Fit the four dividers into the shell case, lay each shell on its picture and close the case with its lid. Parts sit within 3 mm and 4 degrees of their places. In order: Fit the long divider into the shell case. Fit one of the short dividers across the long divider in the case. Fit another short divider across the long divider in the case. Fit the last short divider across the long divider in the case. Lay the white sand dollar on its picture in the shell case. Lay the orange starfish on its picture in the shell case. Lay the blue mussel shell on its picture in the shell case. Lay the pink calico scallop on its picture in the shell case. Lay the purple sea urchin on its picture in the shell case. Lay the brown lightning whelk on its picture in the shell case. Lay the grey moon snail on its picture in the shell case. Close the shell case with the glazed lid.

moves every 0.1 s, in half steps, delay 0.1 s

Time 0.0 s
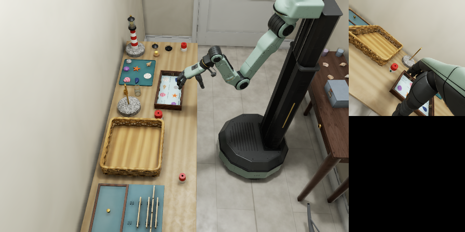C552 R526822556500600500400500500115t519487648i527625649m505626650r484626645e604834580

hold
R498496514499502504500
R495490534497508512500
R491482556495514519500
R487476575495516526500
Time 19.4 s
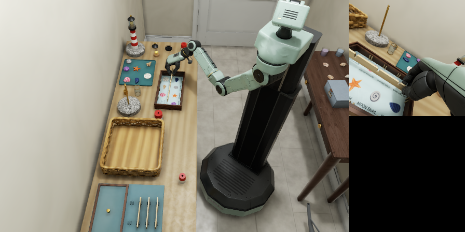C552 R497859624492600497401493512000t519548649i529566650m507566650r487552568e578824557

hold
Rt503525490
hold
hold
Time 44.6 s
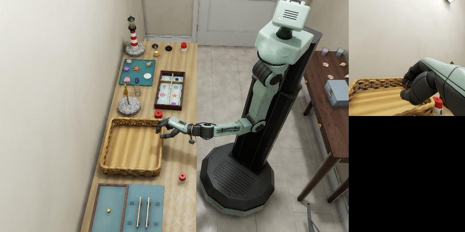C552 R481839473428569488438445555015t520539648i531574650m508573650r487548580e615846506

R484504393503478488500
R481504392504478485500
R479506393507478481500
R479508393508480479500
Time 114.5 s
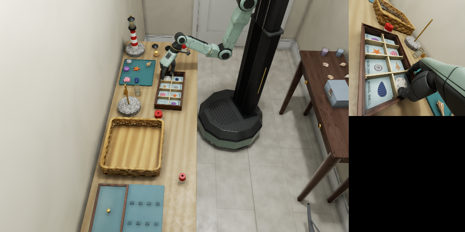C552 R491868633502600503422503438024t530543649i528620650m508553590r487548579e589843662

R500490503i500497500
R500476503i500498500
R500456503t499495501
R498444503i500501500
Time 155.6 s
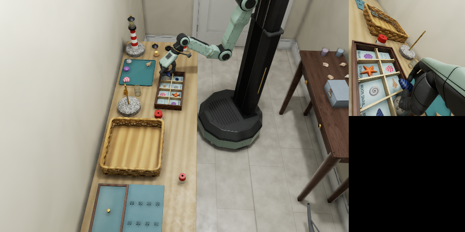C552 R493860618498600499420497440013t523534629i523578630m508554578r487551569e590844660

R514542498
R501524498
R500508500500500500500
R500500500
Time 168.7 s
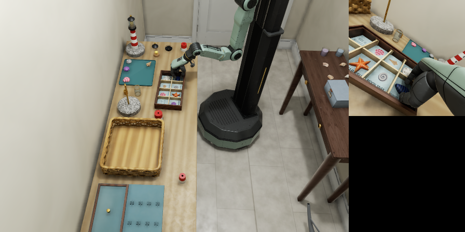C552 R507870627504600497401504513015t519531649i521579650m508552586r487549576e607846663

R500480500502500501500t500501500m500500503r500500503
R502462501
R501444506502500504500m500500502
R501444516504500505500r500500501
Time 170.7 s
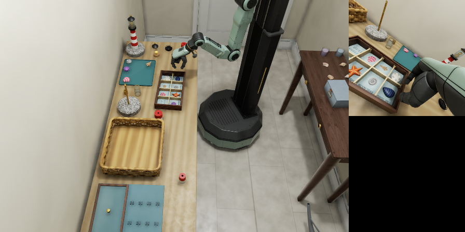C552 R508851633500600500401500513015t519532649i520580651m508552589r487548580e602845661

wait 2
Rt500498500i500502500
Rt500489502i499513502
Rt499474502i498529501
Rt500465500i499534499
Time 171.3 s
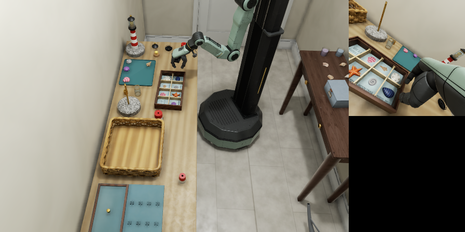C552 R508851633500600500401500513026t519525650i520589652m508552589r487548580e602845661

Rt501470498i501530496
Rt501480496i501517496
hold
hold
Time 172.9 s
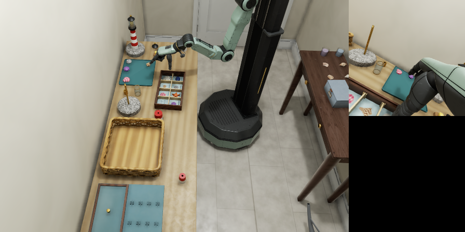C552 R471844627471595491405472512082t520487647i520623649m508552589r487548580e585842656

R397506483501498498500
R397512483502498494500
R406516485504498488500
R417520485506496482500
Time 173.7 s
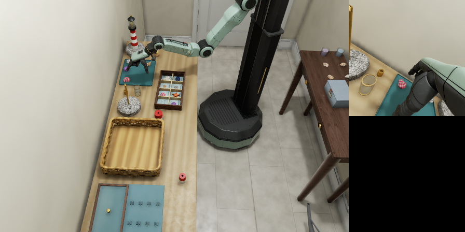C552 R433851621495600496400496507082t520487647i520623649m508552589r487548580e545821647

R461530492506500482500
R467536494504500483500
R470538494502498487500
R481540496503498492500
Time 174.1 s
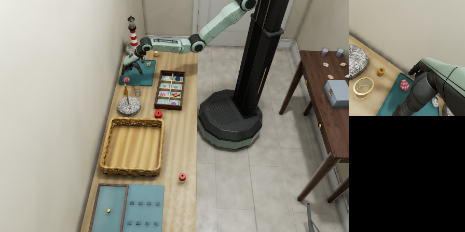C552 R425859619509600499401509506082t520487647i520623649m508552589r487548580e533808644

R493542500501500498500
R500530500
hold
R500502500
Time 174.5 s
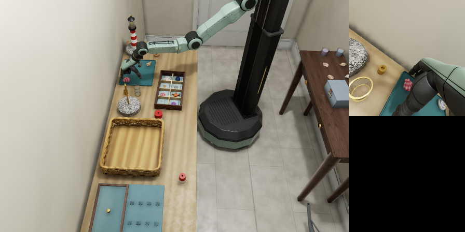C552 R424865619510599499401510506082t520487647i520623649m508552589r487548580e532806644

hold
hold
hold
hold
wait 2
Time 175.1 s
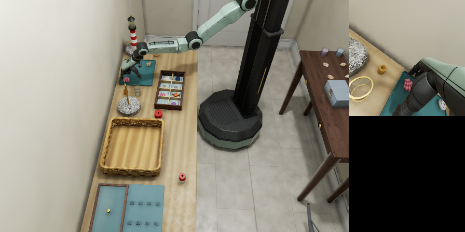C552 R424865619510600499401510506082t520487647i520623649m508552589r487548580e532807644

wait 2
R497520500
R496538502
R496540502
R499532502500500500500
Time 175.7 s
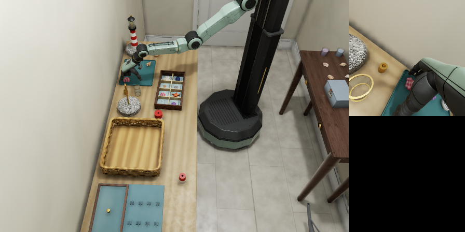C552 R424871620510599499401510506082t520487647i520623649m508552589r487548580e531805644

R505516503
R510504507
R510500510
R510500510
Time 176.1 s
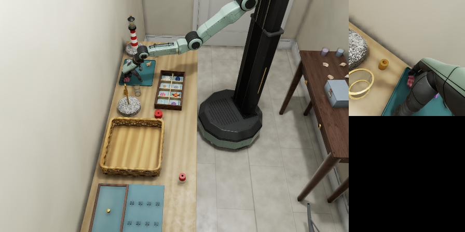C552 R426873621510600499401510506082t520487647i520623649m508552589r487548580e533808645

R504488505
R500476500
R501466498
R503466500
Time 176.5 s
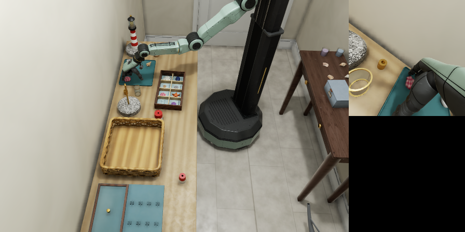C552 R426868621510600499401510506082t520487647i520623649m508552589r487548580e534809646

R502480501
hold
hold
hold
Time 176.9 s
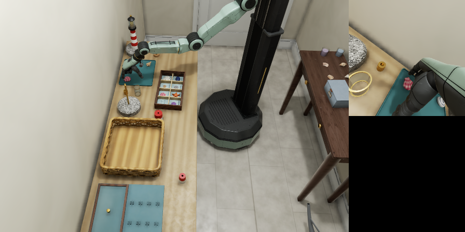C552 R426866622510600499401510506082t520487647i520623649m508552589r487548580e534809646

hold
hold
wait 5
R503480507500506503500
R506456516499512504500
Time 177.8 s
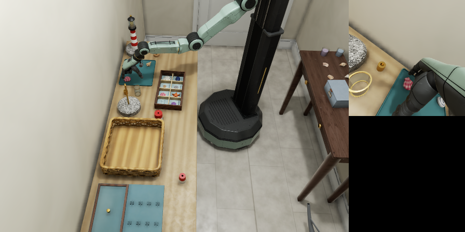C552 R426863623508600499401508510082t520487647i520623649m508552589r487548580e535810646

R510432527501518506500
R513416534501524508500
R515410538501530508500
R514410542502532504500
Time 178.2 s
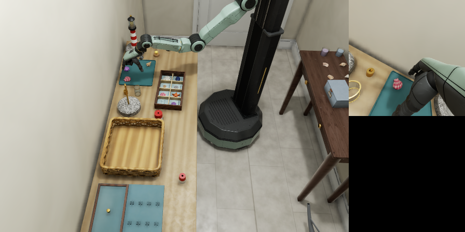C552 R428847629502600498403503526082t520487647i520623649m508552589r487548580e538813647

R513414544503532502500
R514420542503532502500
R512438535502526501500
R507458525503518500500
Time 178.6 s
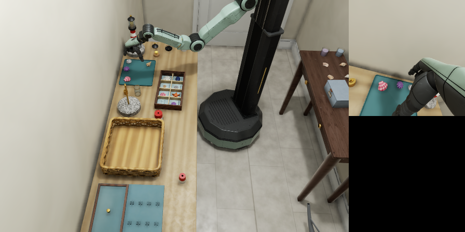C552 R432829639499600499413500548082t520487647i520623649m508552589r487548580e536811647

R504480512504510498500
R500494503501504498500
hold
hold
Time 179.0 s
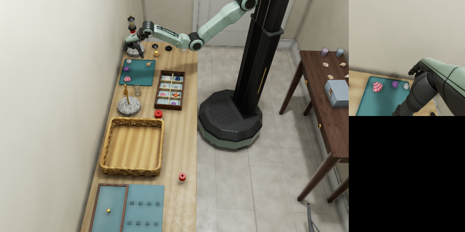C552 R432827640500600500414500551082t520487647i520623649m508552589r487548580e535810646

R500502500
R500512500e500510500
R500528500e500526500
R500542500e500538500
R498550499e503544500
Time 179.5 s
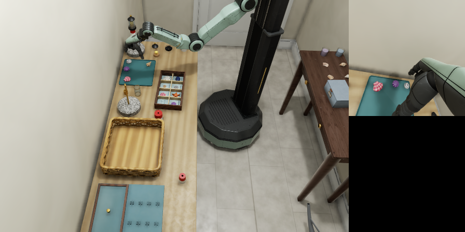C552 R432833640500600500414500551082t520487647i520623649m508552589r487548580e535815646

R500548500e503544500
R501540498e500542500
R500538500e500542500
R500540500e500542500
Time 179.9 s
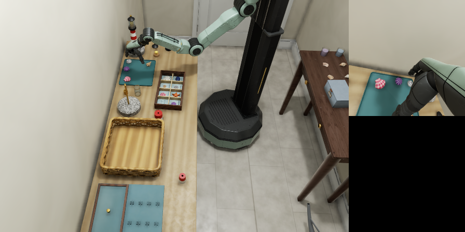C552 R432843640500600500414500551082t520487647i520623649m508552589r487548580e535824646

R500532500e497538500
R500516500e496522499
R500502500
hold
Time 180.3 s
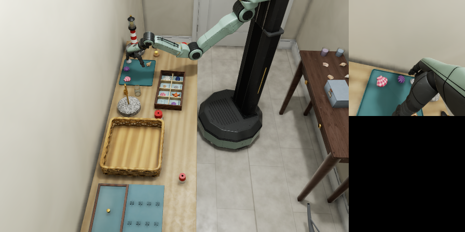C552 R432847640500600500414500551082t520487647i520623649m508552589r487548580e534830646

hold
hold
hold
R495510497498504503500t500507502i500498501
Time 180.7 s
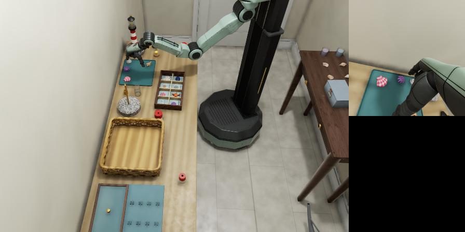C552 R432847640500600500414500551082t520487647i520623649m508552589r487548580e534829646

R489520492493510507500t500510501i500494501
R482534487490516510500t500512501i500491501
R477544484486520512500t500511500i500490500
R476554483485522514500t499511500i499491500
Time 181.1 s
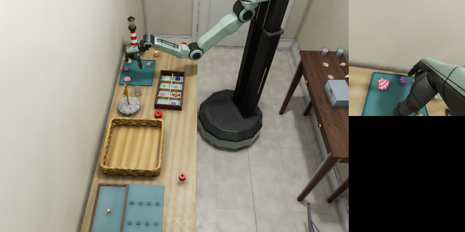C552 R428854637493599493420499561063t520500649i520613650m508552589r487548580e536831646

R476558483484524516500t500510500i500491500
R476562483482522514500t500510496i500490497
R476562485484520513500t501511488i500489491
R482550487487516511500t501510485i500492489
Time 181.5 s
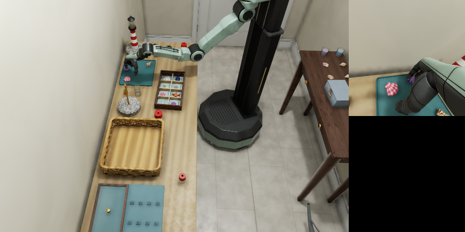C552 R422866633482597484431499572045t520513647i520601648m508552589r487548580e537832645

R487534491493512507500i500496492
R493518495497506505500i501497495
Rt499500498i501498495
Rt500500499
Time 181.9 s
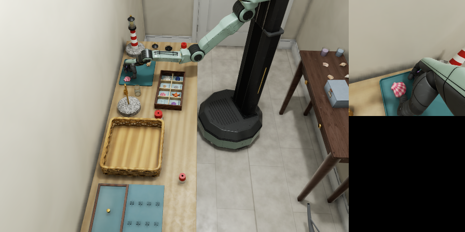C552 R420872631476595481436500577033t521521633i520593637m508552589r487548580e538833644

hold
hold
R492512494
R484524488
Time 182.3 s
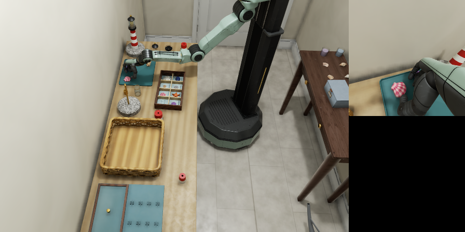C552 R419873631476595480436500577033t521521633i521593634m508552589r487548580e537832644

R482530487
R486534488
R491528491
R495518497
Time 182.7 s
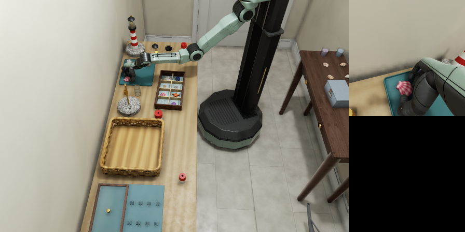C552 R416879628476595481436500577033t521521632i521593634m508552589r487548580e535828643

R500514500498500499500t500499501
hold
Ri500500501
hold
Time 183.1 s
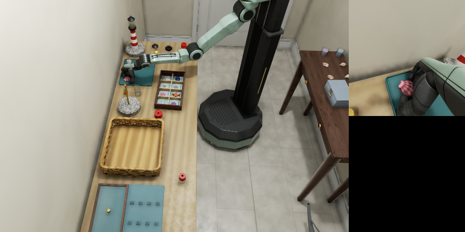C552 R415879628476595480436500577033t521521632i521592634m508552589r487548580e534828643

Rt501501497i501498497
Rt501505496i501495496
Ri501495497
Rt500502500i500499500
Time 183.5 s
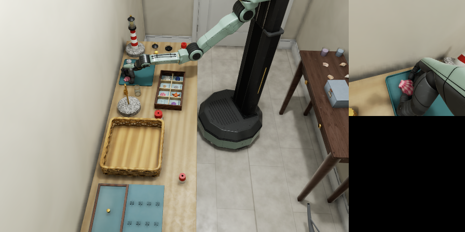C552 R415880628476595480436500577028t522524629i522589630m508552589r487548580e534828643

Rt499500502i500499500
Rt499502501i500496499m500500497r500500497
Rt500504500i501494498m500499496r500500496
Ri501494499
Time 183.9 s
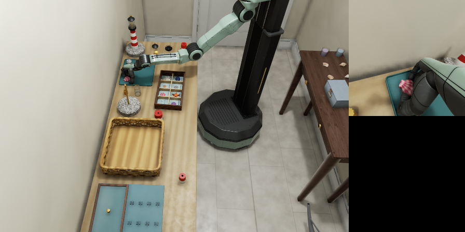C552 R415880628476595480436501577027t522524630i522589630m508552587r487549577e534828643

R502504501t500507498i501493499m500500496r500500497
R500498500m500500496r500500497
R500488500i501493498m500500496r500500497
R500472500m500500496r500500497
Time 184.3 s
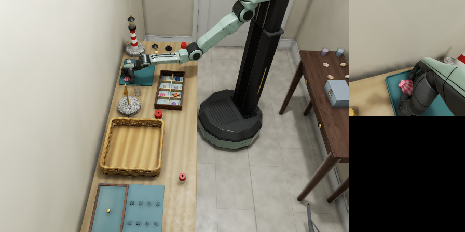C552 R415879628477595480436501577026t522524629i522588631m508552582r487549573e534828643

R502460501m500500496r500501497
R500458500
R500466500m500501497r500501497
R500480500
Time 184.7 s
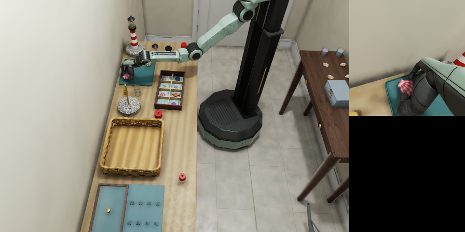C552 R416870628477595480436500577027t522524630i522588630m508553577r487550569e534828643

R500494500
Rm500501499r499502499
hold
hold
R501476498502496501500
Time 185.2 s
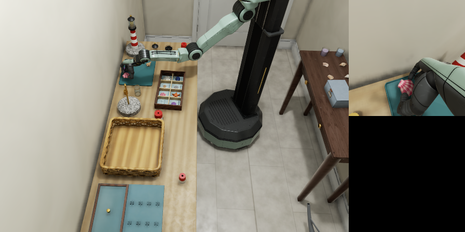C552 R416869628477595480436500577027t522524630i522588630m508554576r486552568e534827642

R502456497503492500500
R510454490506482499500
R515458482511472498500
R521462478514468498500
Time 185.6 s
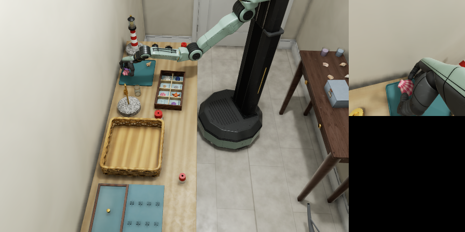C552 R418859625480596483424496565027t522524630i522588630m508554576r486552568e535828642

R525464479511466498500
R534468480511466498500
R538468481510466500500
R549474483510466500500
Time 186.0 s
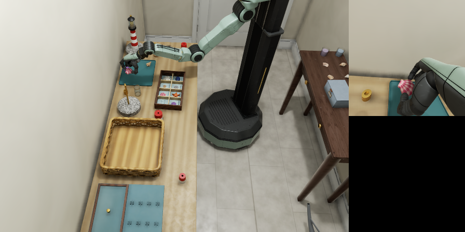C552 R426851621485598487410492542027t522524630i522588630m508554576r486552568e539833643

R556480483510464500500
R566486486510464500500
R572488488510466500500
R580492491508466499500
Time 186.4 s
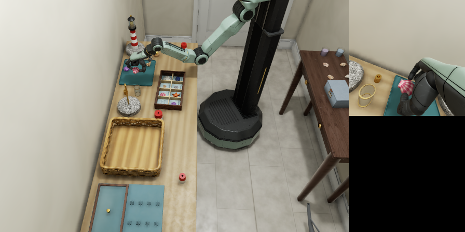C552 R439848619486599491403488519027t522524630i522588630m508554576r486552568e547841645

R585496494509466494500
R593502497509466491500
R596504499508466489500
R599506502509466487500
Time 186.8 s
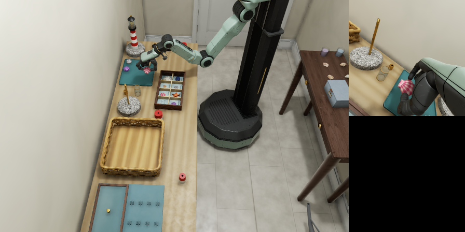C552 R462848618493600496401493489027t522524630i522588630m508554576r486552568e556849648

R595508501509468487500
R577508498507474490500
R554506499504482491500
R529504501502492494500
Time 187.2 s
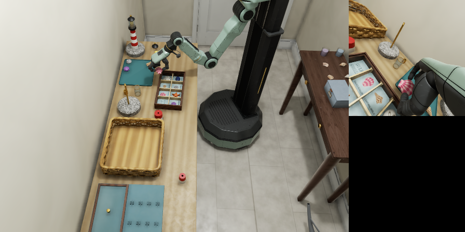C552 R478849618499600500404499472027t522524630i522588630m508554576r486552568e563853650

R509502501501498496500
hold
hold
hold
